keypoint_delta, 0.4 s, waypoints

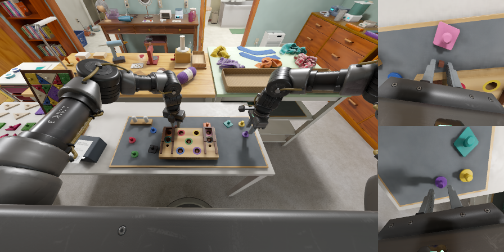R 324 547 392, 0 100 0, 1 0 100, 32. L -78 592 452, 0 100 0, 95 0 -33, 27. Base. Head 1 53. Camera 624, 0 80 60, 100 0 0

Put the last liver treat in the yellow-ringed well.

R500500500 L500494500485500506516500495 B500500500
